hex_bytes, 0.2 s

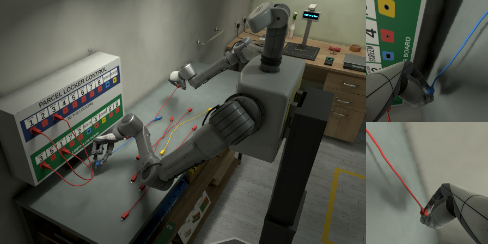R 4 928 1793, 26 77 59, -91 0 40, 3, tips 16 38 134, 17 65 135, 7 49 68, -11 46 61. L -346 968 1106, -26 77 -59, 92 1 -39, 4, tips 16 -36 134, 17 -64 135, 7 -49 68, -11 -46 61. Base. Camera 1028, 2 56 83, 100 -3 0

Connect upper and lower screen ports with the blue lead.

6A37AE8E28367FF838FFF80080080080080080080180080E80080080078984484C82A806824FFF800800800800800800800800800800800800800800800
